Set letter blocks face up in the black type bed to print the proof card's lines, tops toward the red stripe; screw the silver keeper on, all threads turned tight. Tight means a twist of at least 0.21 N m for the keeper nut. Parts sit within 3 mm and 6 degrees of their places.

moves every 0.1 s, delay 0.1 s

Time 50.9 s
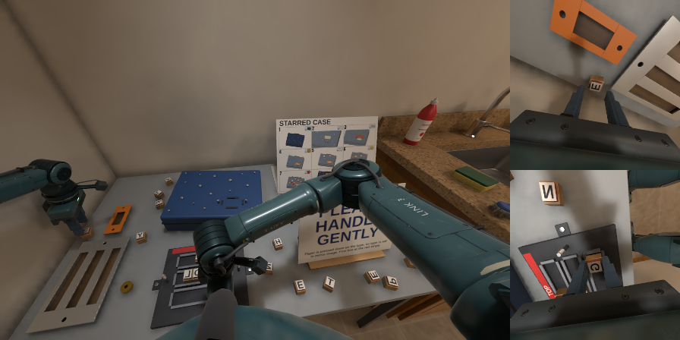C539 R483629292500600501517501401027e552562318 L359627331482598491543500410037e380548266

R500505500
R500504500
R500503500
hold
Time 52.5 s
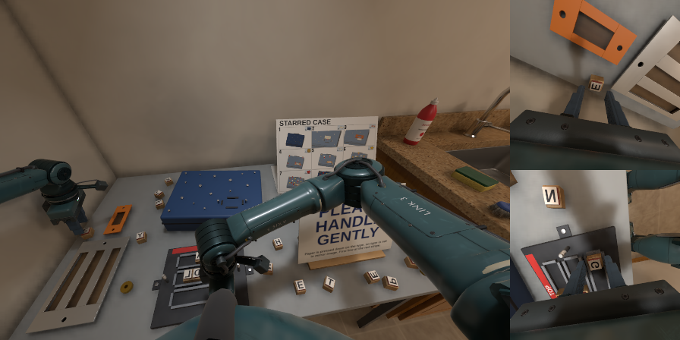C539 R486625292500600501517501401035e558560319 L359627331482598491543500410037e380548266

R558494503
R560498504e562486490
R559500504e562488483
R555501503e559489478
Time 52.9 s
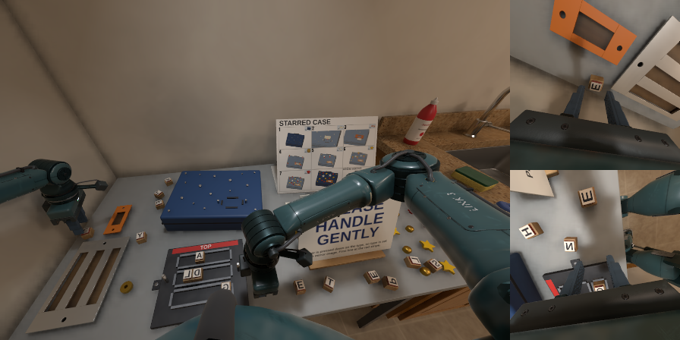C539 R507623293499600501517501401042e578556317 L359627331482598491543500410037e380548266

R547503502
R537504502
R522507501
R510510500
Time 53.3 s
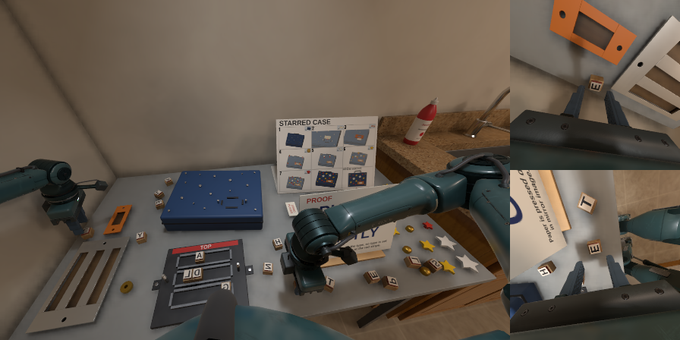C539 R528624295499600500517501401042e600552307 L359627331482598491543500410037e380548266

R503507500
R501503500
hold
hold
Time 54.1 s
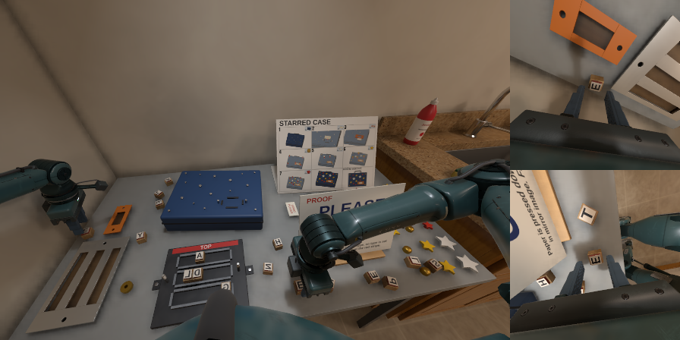C539 R530628295500600500517500401042e602553306 L359627331482598491543500410037e380548266

R500514499
R500512500
R500509500
R500505500
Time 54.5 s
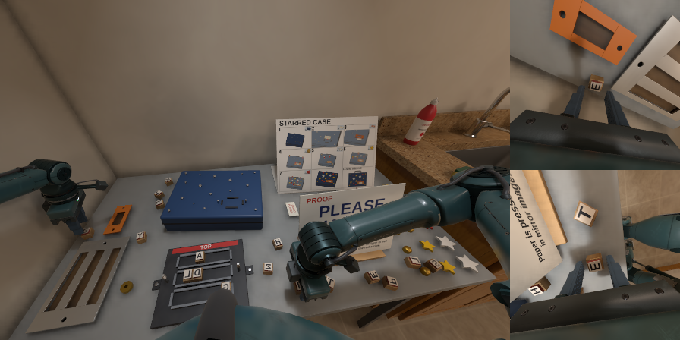C539 R530634294500600500517500401042e601557305 L359627331482598491543500410037e380548266

R500502500
hold
R500500500500500500460
R500500500500500500460
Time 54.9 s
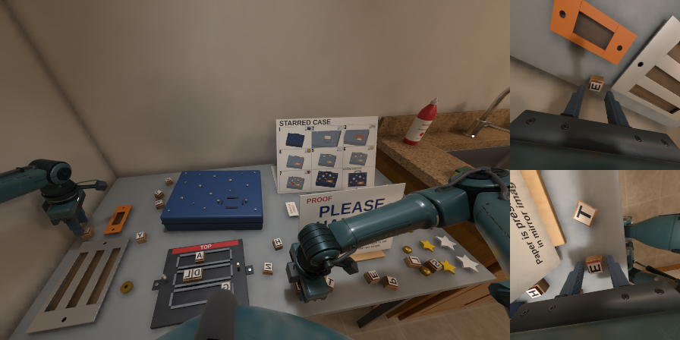C539 R530634294500600500517500401040e601557305 L359627331482598491543500410037e380548266

R500500500500500500465
hold
hold
hold
R499487500500499500500
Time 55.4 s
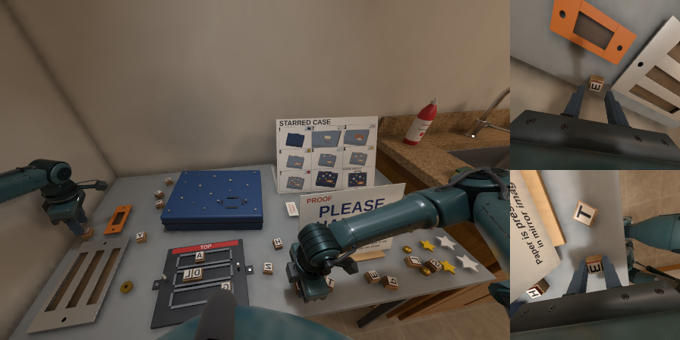C539 R530634294500600500517500401027e601557305 L359627331482598491543500410037e380548266

R497474500500495500500
R488471499500480500500
R477475498499464500500e475484519
R471483499500455499500e466486523
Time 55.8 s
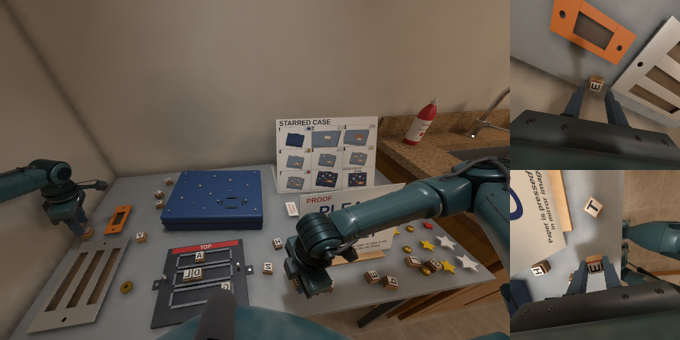C539 R527625294499600500537500407027e600553307 L359627331482598491543500410037e379548266

R470490499500452500500e464489520
R471495498500451500500e464491517
R472497498500452500500e466493514
R473498498500452501500e469492511
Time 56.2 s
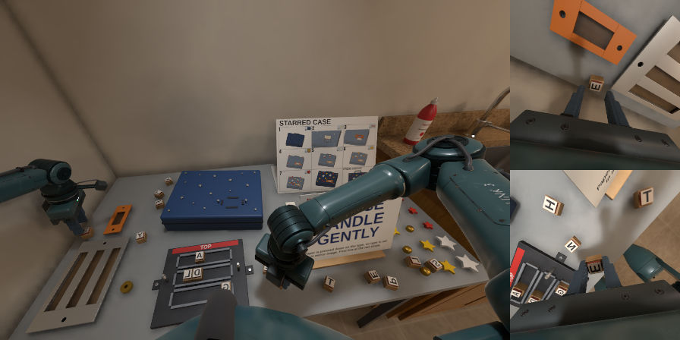C539 R514620293500600500589500455027e585548316 L359626331482598491543500410037e380548266

R474498498500451501500
R475499498500451500500
R475499499500451500500
R474500498500451500500
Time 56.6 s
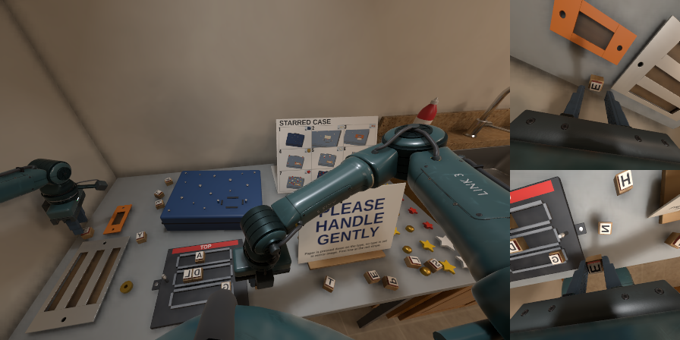C539 R502620292500600500593500535027e568544321 L359626331482598491543500410037e380547266

R474500498500451501500
R473500498500451501500
R472500498500452500500
R471501498500453500500
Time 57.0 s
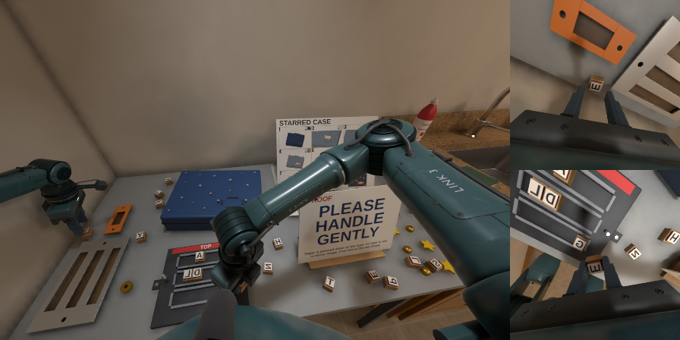C539 R490620291500600500546500589027e555542321 L359626331482598491543500410037e380547266

R470501498500456500500
R471501498500463501500
R475503498500471501500
R484507499500482500500
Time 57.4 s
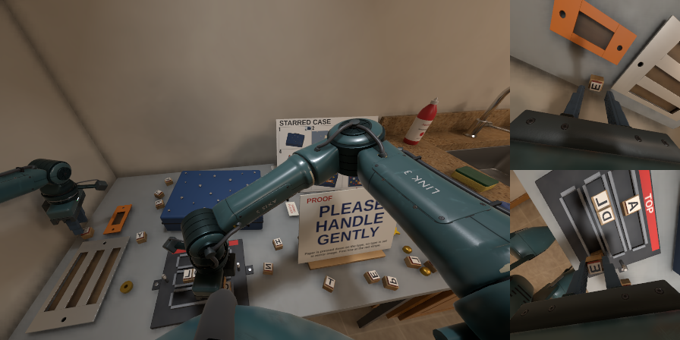C539 R478621290500600499491501600027e543543320 L359626331482598491543500410037e380547266

R493509500501492500500
R498506500501497501500
hold
hold
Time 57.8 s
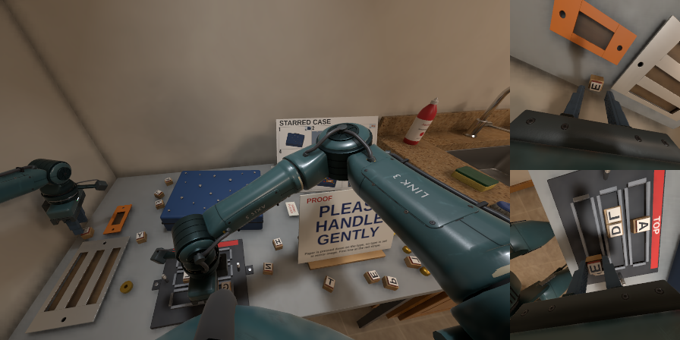C539 R476623290500600500483500599027e540544319 L359626331482598491543500410037e380547266

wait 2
R501504501
R502509502500500499500
R502512501
R501512500
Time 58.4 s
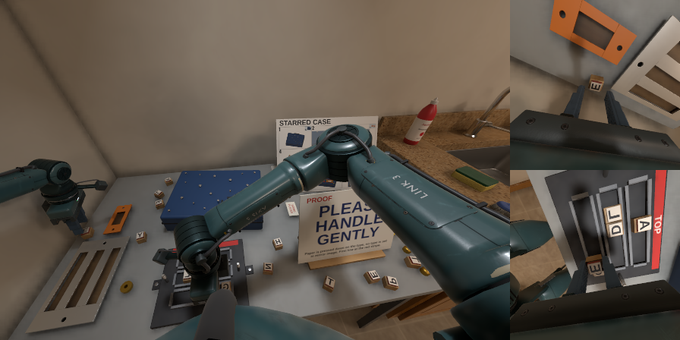C539 R476625290500600500483500599027e540545319 L359626331482598491543500410037e380547266

R501511500
R501510500
R501507500
R501505500
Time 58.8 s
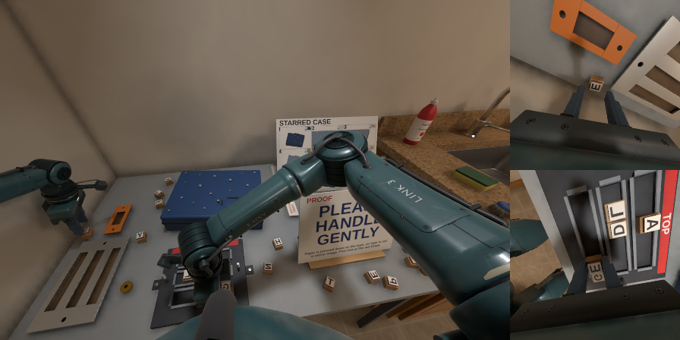C539 R477630290501600500483500599027e540548319 L359626331482598491543500410037e380547266

R501503500
R500503500
hold
hold
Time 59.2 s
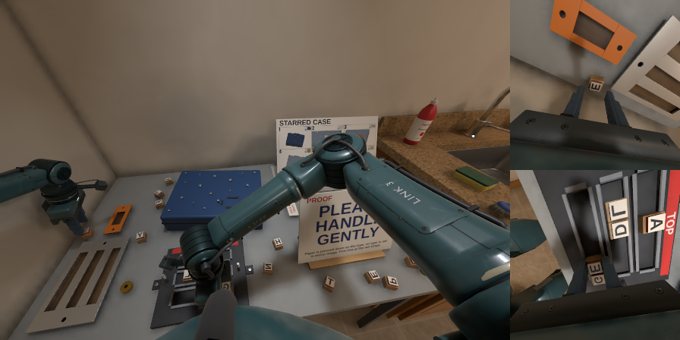C539 R477632290501600500483500599027e540549319 L359626331482598491543500410037e380547266

R500502501500500500510
R500501501500500500508
R500501500
hold
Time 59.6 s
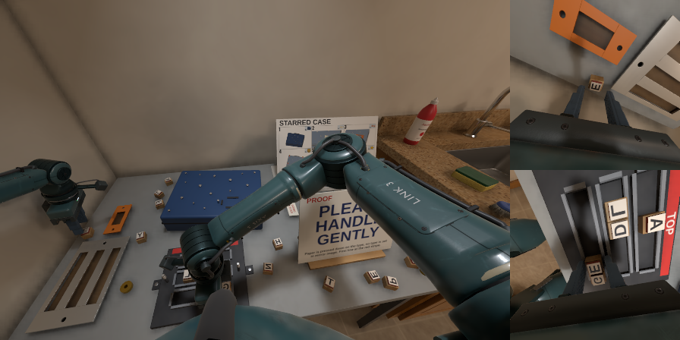C539 R477632291500600500483500599035e540549319 L359626331482598491543500410037e380547266

hold
hold
R501487500500502500500
R504474501500508500500
R515472507500524500500
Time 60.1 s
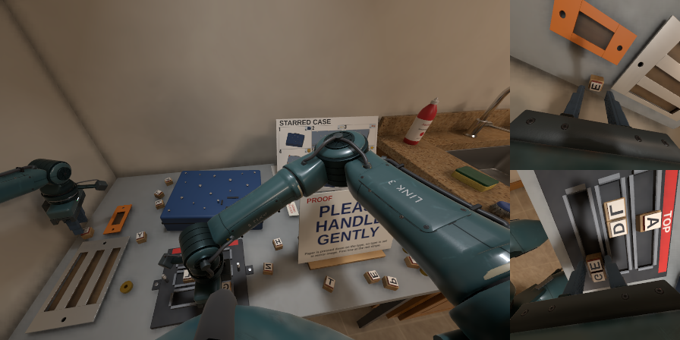C539 R478626291500600500488500599035e542546320 L359626331482598491543500410037e380547266

R526479512500540500507
R531487515500548500500e538491504
R531494515500551500500e536493502
R531498514500552500500
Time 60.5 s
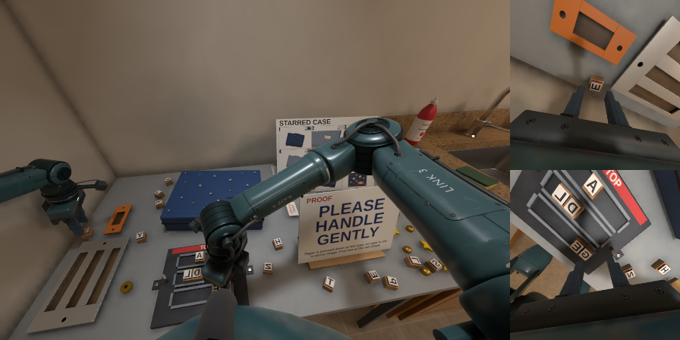C539 R488620296500600500544500590042e553542321 L359626331482598491543500410037e380547266

R531500513500551500500
R531502514499550500500
R531504514499548500500
R528507512500541499500
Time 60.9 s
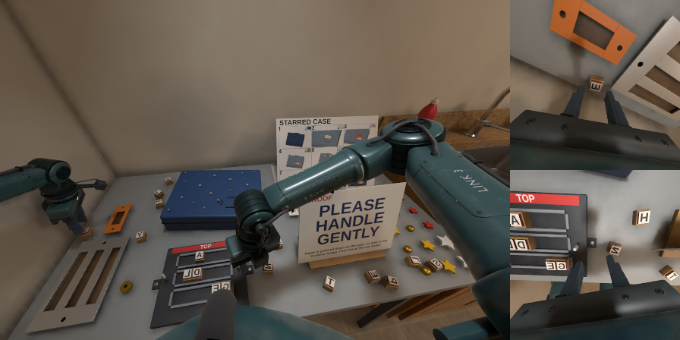C539 R501620302500600500594501534042e569542320 L359626331482598491543500410037e379547266

R524511510500531499500
R515513506500519500500
R506513503500509500500
R501509501
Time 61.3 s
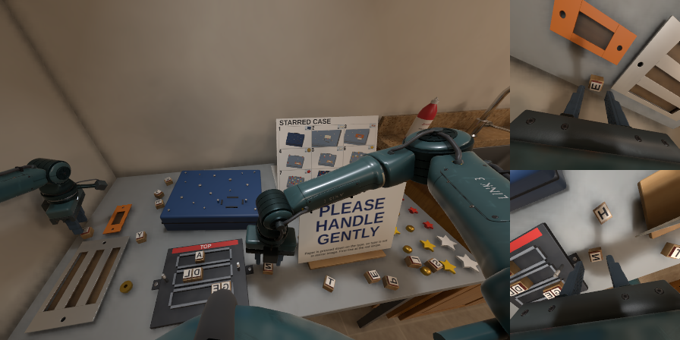C539 R510624306500600500600500494042e580545318 L359626331482598491543500410037e379547266

hold
hold
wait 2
R500505499
R500510499
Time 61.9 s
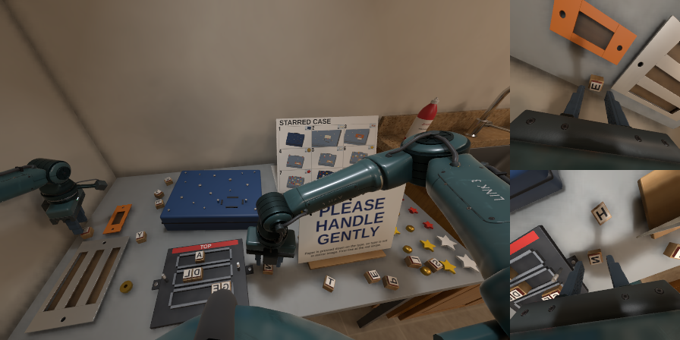C539 R510626306500600500600500493042e580546318 L359626331482598491543500410037e380547266

R501514499
R500514500
R500512500
R500508500
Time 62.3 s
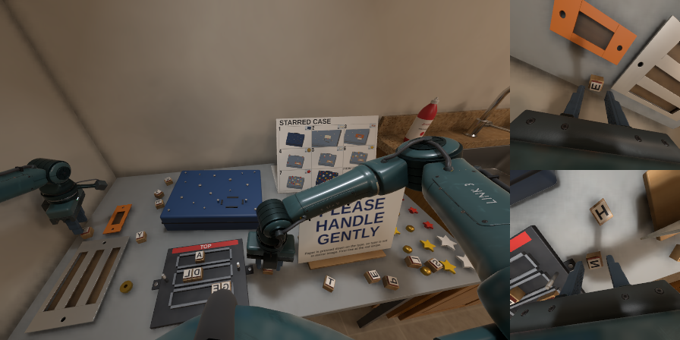C539 R510632306500600500600500493042e579550318 L359626331482598491543500410037e379547266

R500505500
hold
hold
R500500500500500500460
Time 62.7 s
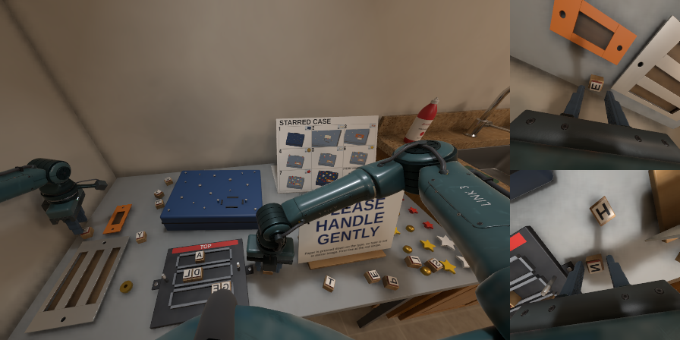C539 R510634306500600500600500493042e579551318 L359626331482598491543500410037e380547266

R500500500500500500460
R500500500500500500463
hold
hold
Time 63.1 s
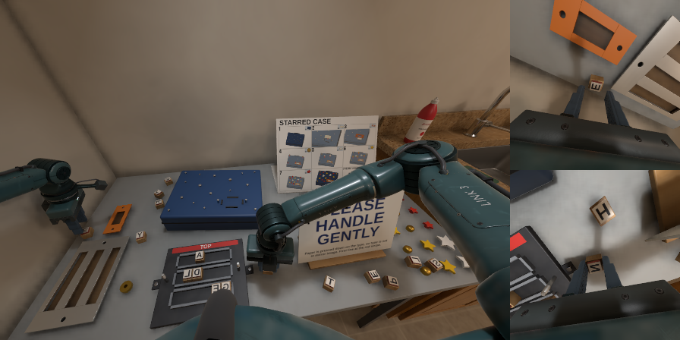C539 R510634306500600500600500493027e579551318 L359626331482598491543500410037e380547266

hold
R500485500500499500500
R497471499500494500500
R484468494500478500500e486477506
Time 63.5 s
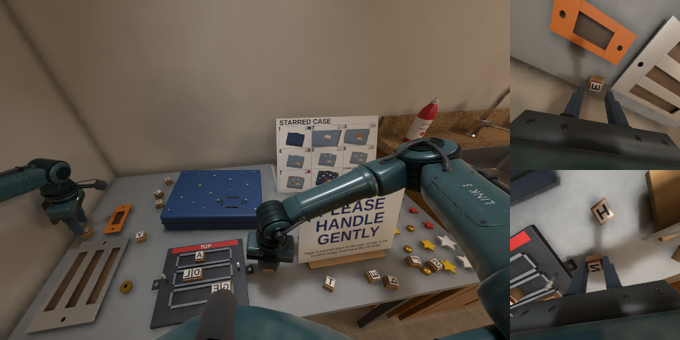C539 R510629306500600500600500495027e579550318 L359626331482598491543500410037e379547266

R470474488500461500500
R463483486500452500500
R462491485500449500500
R463496485500447500500
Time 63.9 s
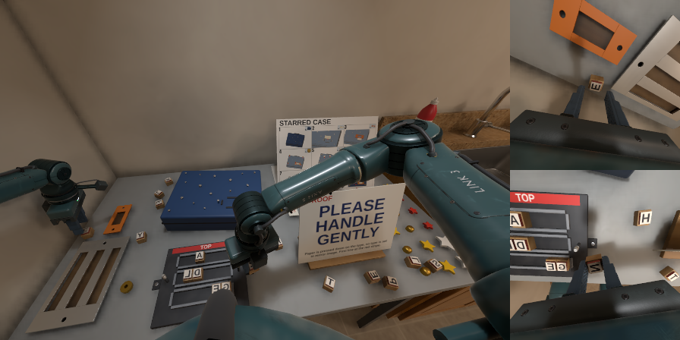C539 R495620300500600500580500560027e563542321 L359627331482598491543500410037e380547266

R464499486500447500500
R463500486500449500500
R462500485500451500500
R465501486500459501500
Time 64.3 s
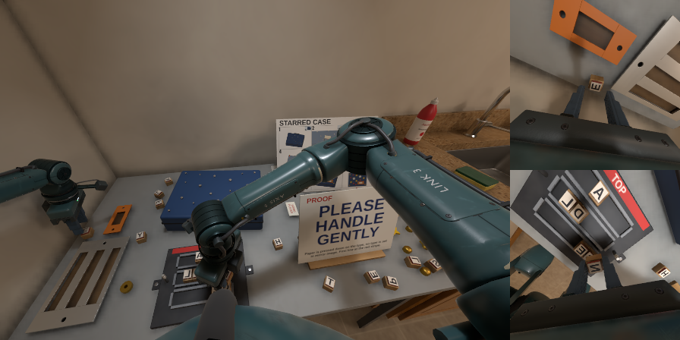C539 R479620293501600500516500599027e545542320 L359626331482598491543500410037e380547266

R470503488500469501500
R480507492500481500500
R490509495500491500500
R496507498500497501500
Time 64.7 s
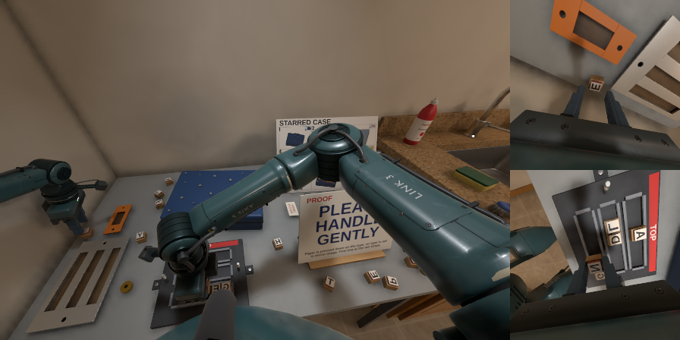C539 R470622289501600500484500599027e536544318 L359626331482598491543500410037e380547266

R499503500
hold
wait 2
R502504501
R503509502
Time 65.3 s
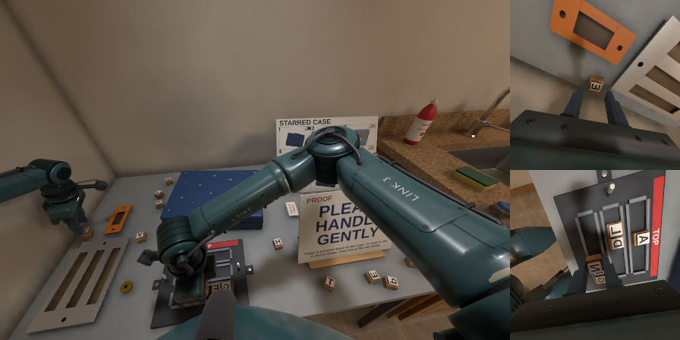C539 R470623289500600500483500599027e535545318 L359626331482598491543500410037e380547266

R502512501
R501512501
R501511500
R501509500
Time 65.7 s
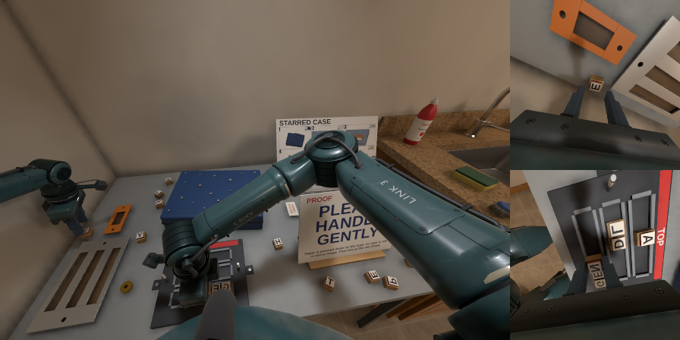C539 R471628290500600500483500599027e535547318 L359626331482598491543500410037e380547266

R501507500
R501505501
R501504500
R501503500
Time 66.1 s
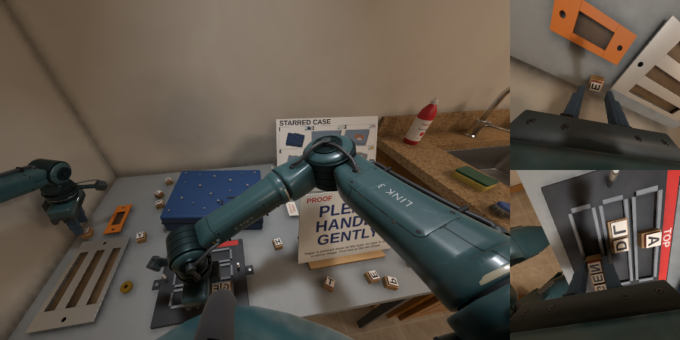C539 R471631290500600500483500599027e535549318 L359626331482598491543500410037e380547266

hold
hold
R501502500500500499510
R501502500500500499508
R500501500500500500500
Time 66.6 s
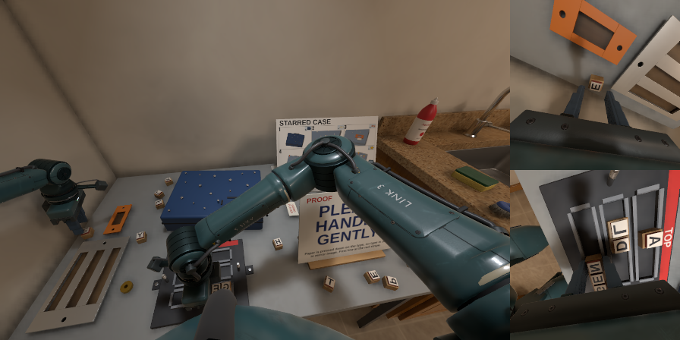C539 R471632290501600500483500599034e535549318 L359626331482598491543500410037e380547266

hold
hold
R500500500
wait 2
R502487500
R507474501500502500500
R528473503500506500500
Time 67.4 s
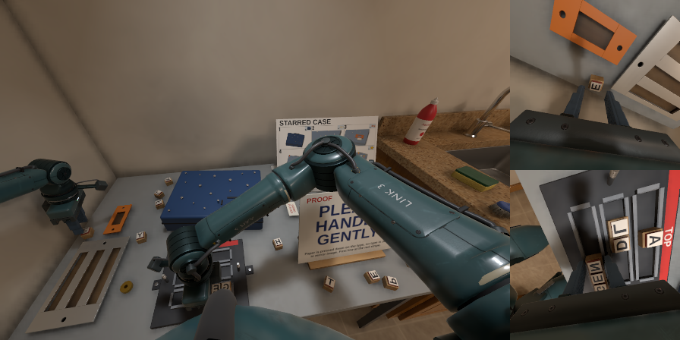C539 R472630290500600500483500599035e536548318 L359626331482598491543500410037e380547266

R549480504500510500507
R561488505500513500500
R565494505500516500500
R566498505500518499500e566490495
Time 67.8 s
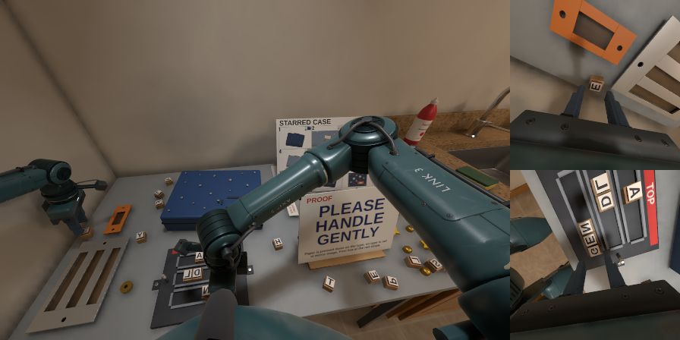C539 R490620291500600501497499600035e554541321 L359626331482598491543500410037e380547266

R566500505500518499500e568491488
R566500506500518500500e573493479
R566502506499518499500
R565504505499517499500
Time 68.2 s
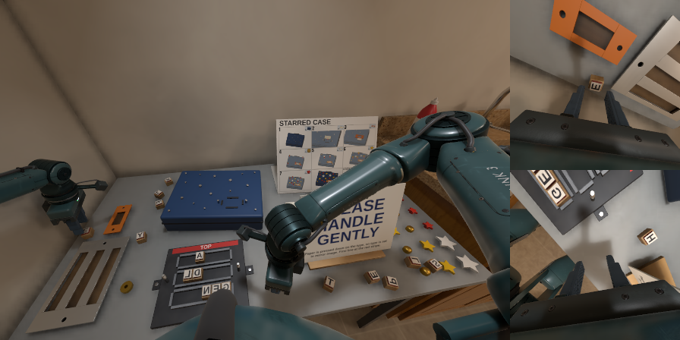C539 R521620295499600500527500596042e592538313 L359627331482598491543500410037e380548266

R562505504500514499500
R553507504500511499500
R542510503500508499500
R526513502500504499500e522512475
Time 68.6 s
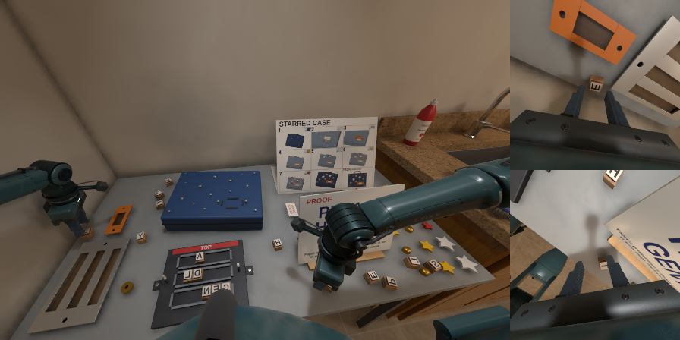C539 R543622296500600500544500590042e613539298 L359627331482598491543500410037e380548266

R512513501e508511489
R503508501e501507498
R501503501e500502500
hold
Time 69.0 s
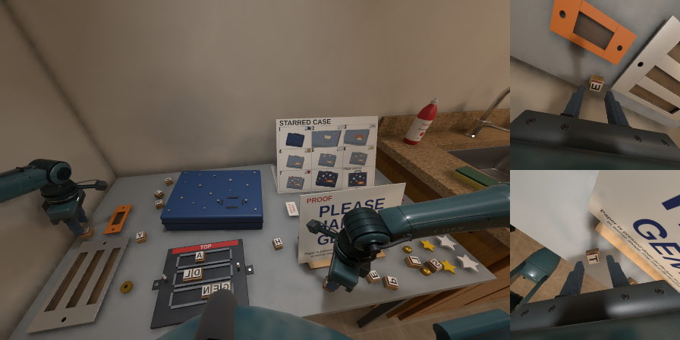C539 R550626297500600500547500588042e619542291 L359626331482598491543500410037e380547266

hold
hold
R499505498500501500500
R498510497
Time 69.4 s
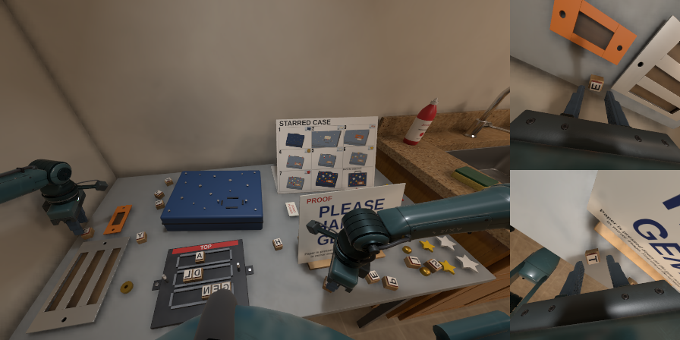C539 R550627297500600500548500588042e619542291 L359627331482598491543500410037e380548266

R499513498
R500514499
R500512500
R500509500
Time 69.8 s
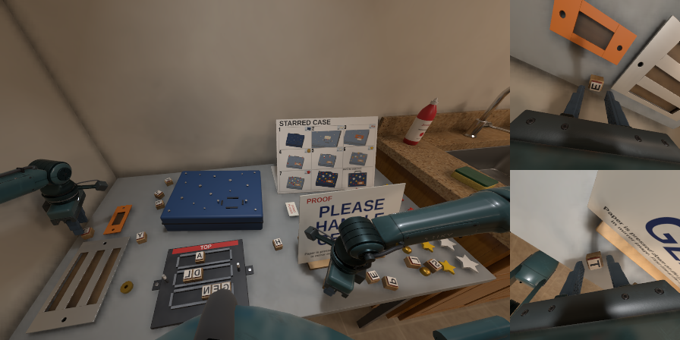C539 R550633296500600500548500588042e617545293 L359627331482598491543500410037e380548266

R500505500
R500502500
hold
R500500500500500500460
R500500500500500500460
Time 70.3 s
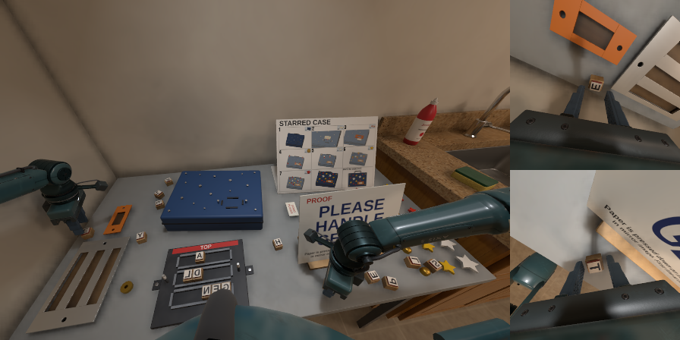C539 R550634296500600500548500588042e617546293 L359627331482598491543500410037e380548266

R500500500500500500462
hold
hold
hold
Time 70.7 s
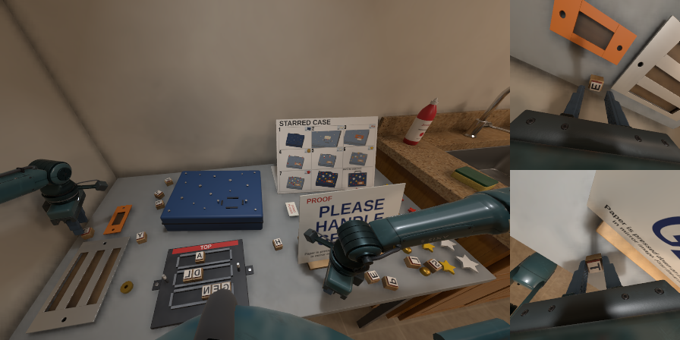C539 R550634296500600500548500588027e617546293 L359627331482598491543500410037e380548266

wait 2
R499487500
R495474500500499500500
R478471498500496500500
R459474497500493500500e466489538
